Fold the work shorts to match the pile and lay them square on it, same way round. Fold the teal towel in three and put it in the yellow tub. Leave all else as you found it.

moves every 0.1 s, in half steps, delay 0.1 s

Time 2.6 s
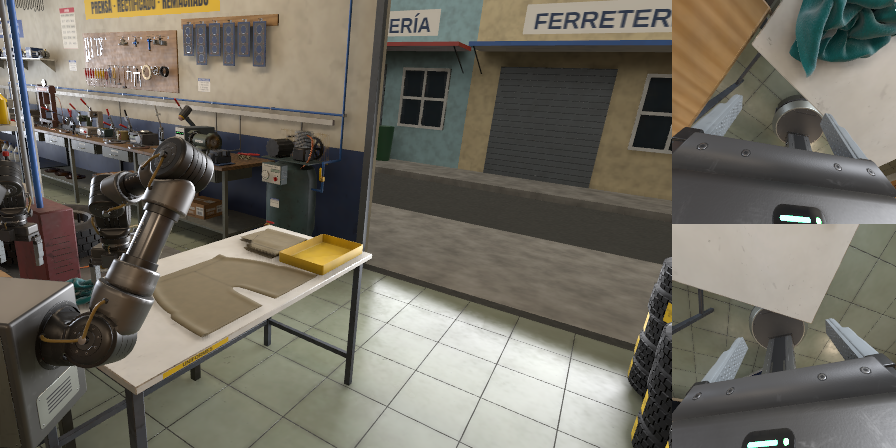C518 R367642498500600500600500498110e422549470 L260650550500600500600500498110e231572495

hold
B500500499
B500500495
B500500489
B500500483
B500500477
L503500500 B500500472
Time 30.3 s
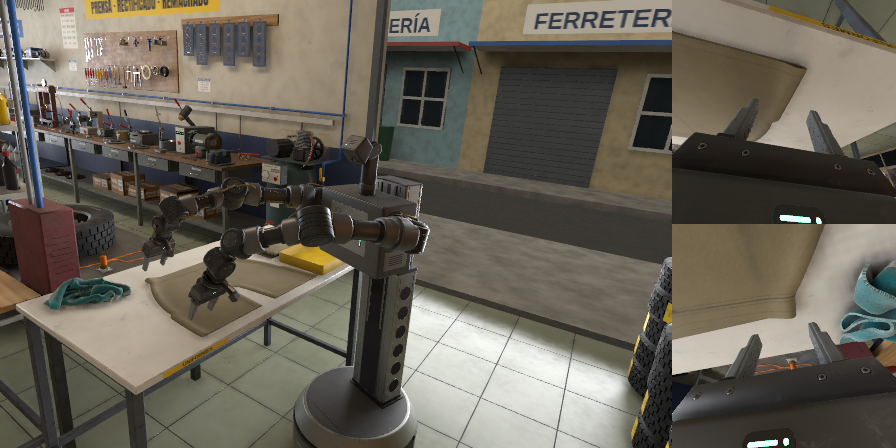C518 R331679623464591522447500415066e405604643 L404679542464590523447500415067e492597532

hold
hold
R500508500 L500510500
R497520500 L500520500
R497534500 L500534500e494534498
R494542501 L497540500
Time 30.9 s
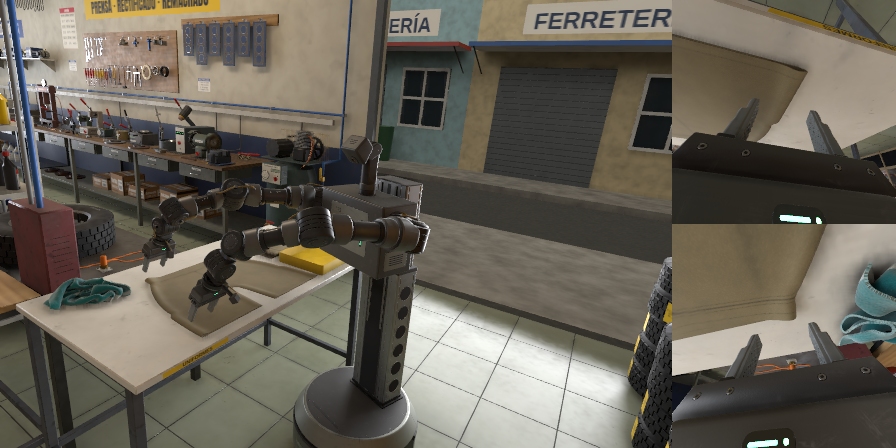C518 R331682623464591522447500415066e405607643 L404682542464590523447500415067e492599532

R494546501 L499548502
R493546500 L500546500
R494542501 L500542500
R496538499 L500538500
R494530501 L499530502
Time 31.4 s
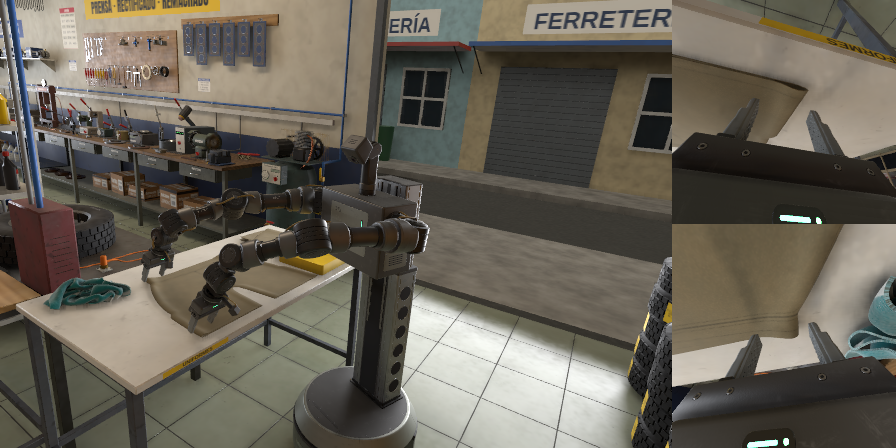C518 R329692624464591522447500415066e406616640 L404692542464590523447500415067e491607532

R497522500 L500524503
R498512499e503518490 L500512500
Re504512495
hold
L498504499498500499500
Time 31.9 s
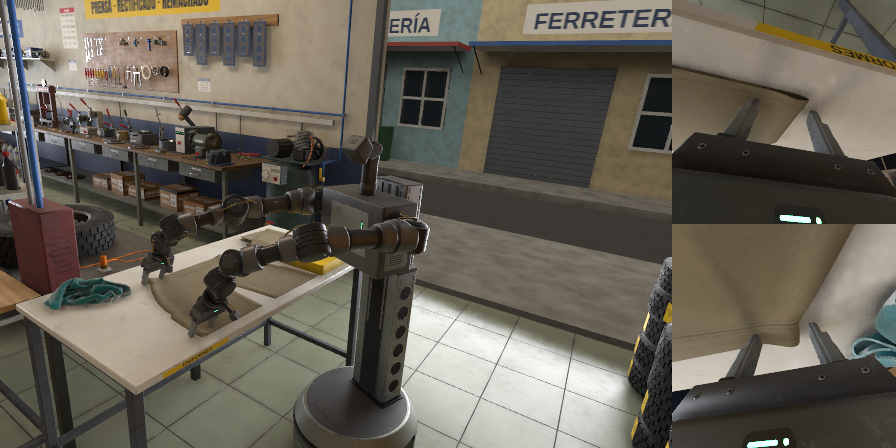C518 R329695624464591522448500415066e407620638 L404695542464590523447500415067e490610532

hold
hold
hold
R500504500500500500493 L501504498500500500492
hold
hold
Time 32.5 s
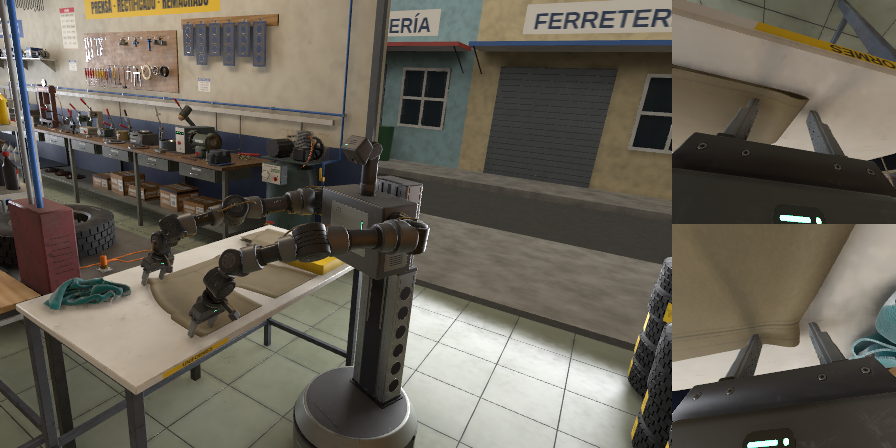C518 R329695624464590523448500415066e407620638 L404695542464590523447501415064e490610533

hold
hold
hold
R498504499498500499494 L498504499497500500493
hold
hold
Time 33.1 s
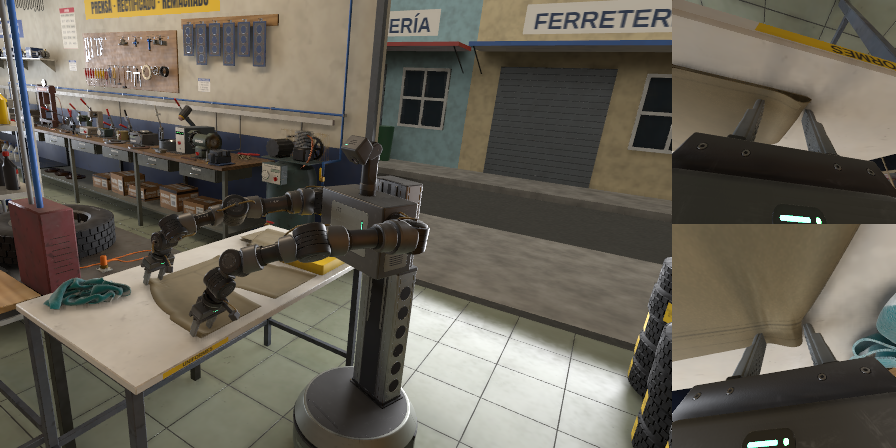C518 R329695624464591523447500415053e407620637 L404695542464590523447500415053e490610533

L500504497
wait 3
R497504498499500502500
hold
hold
R498504499
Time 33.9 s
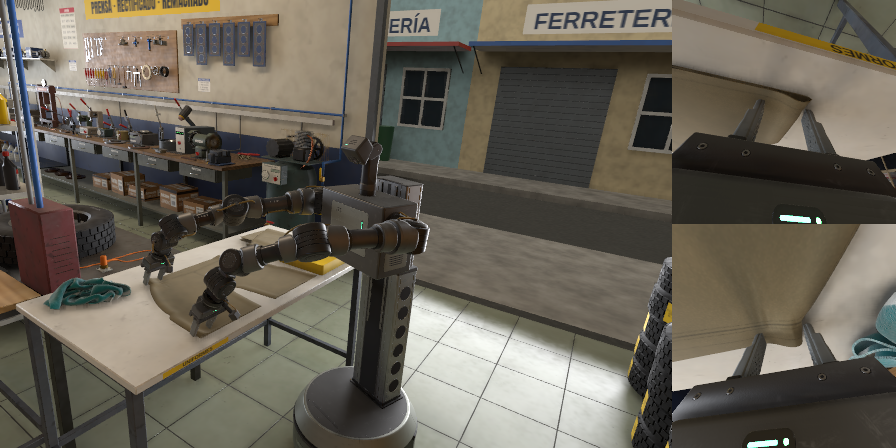C518 R329695624464590522447500415053e407620638 L404695542464590522447500415053e490609533

hold
hold
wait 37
R498504499500500500493 L500504497500500500493
hold
hold
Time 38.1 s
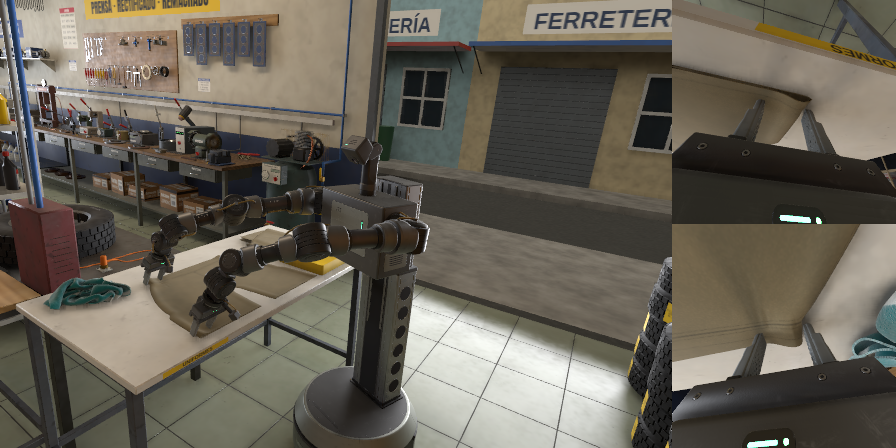C518 R329695624464590523447500415047e407620638 L404695542464590523447500415046e490610532

hold
hold
hold
R498504499498500499493 L500504497498500499494
hold
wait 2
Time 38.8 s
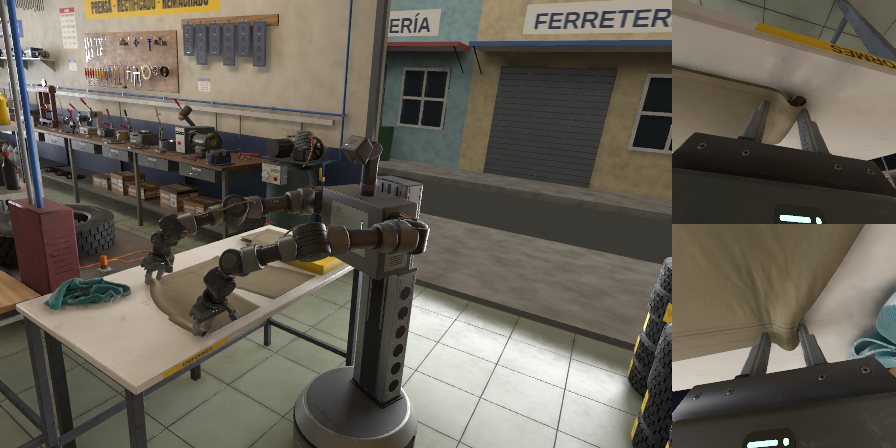C518 R329695624464591522447500415040e407620638 L404695542464591523447500415040e490610533

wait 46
R498504499500500500493 L500504497500498500493
hold
hold
L500504497
R497504500
hold
R497504500500500500494 L500504497498500499493
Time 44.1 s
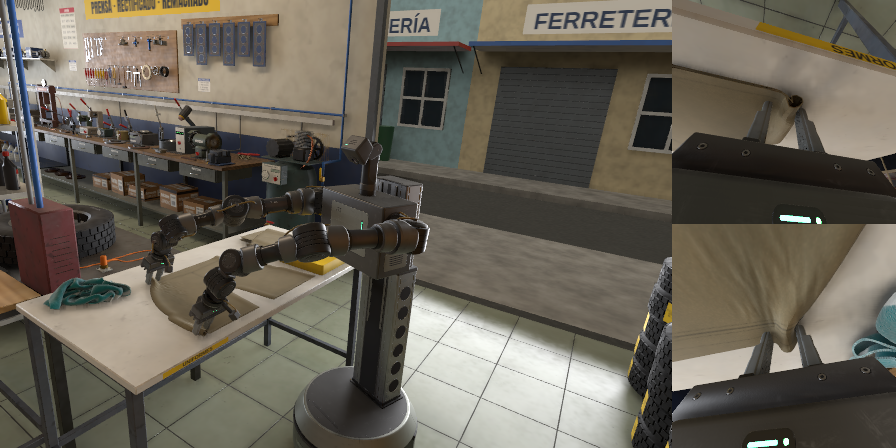C518 R329695624464591522447500415033e407620637 L404695542464590523448500415033e490610532

hold
R498504499500500500497
hold
R498504499500500500496 L500504497500500500493
hold
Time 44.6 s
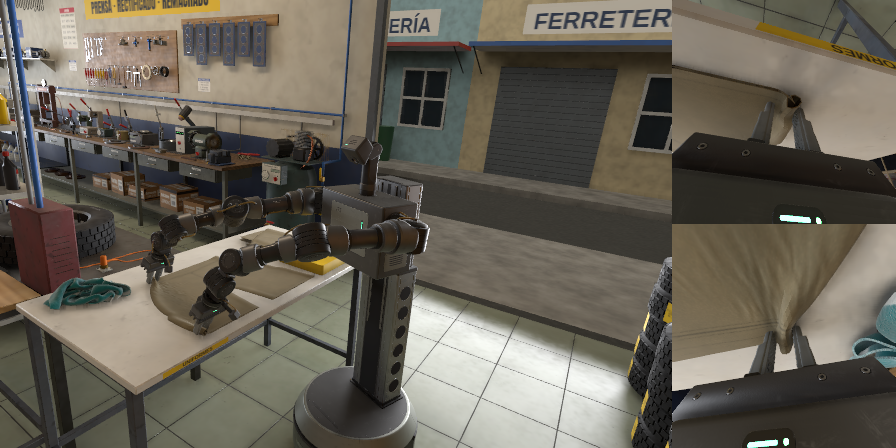C518 R329695624464591523447500415020e407621637 L404695542464591523447500415021e490610533

R498504499499500502497
hold
R498504499500500500495 L500504497500500500493
hold
R498504499
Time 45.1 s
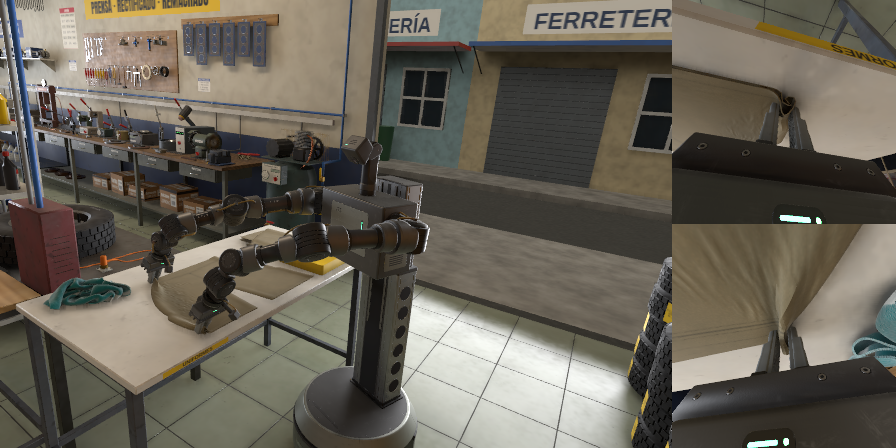C518 R329695624464590523447500415013e408621637 L404695542464590523447500415014e490610533

L501504498498500499500
R499504502498500499495 L501504498498500499494
hold
hold
hold
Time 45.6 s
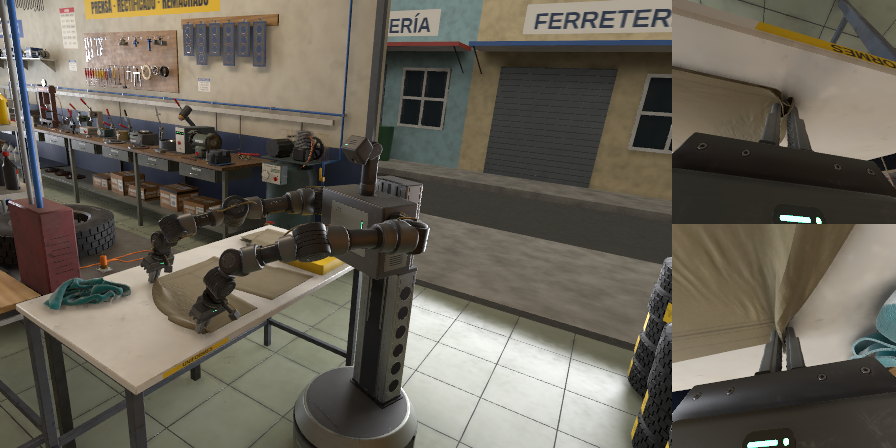C518 R329695624464591522447500415007e407621637 L404695542464590523447500415011e490610533

L500504497500500500495
hold
hold
hold
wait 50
R502494501 L503490500
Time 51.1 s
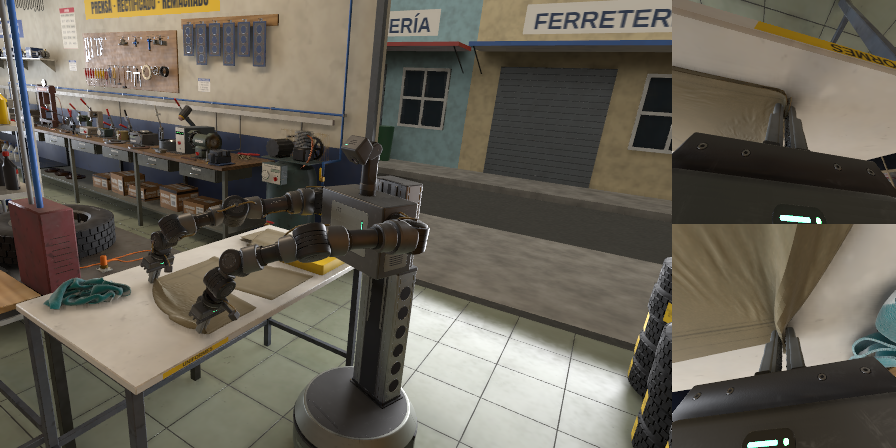C518 R329694624464591522447500415007e407621637 L404695542464590523447500415005e490610532

R502482504 L503474502501500498500
R504468508 L505450506502502497500
R507456510 L509436512505504496500
R510450513 L511428516505504496500
R512450517499498502500 L514430518505504496500
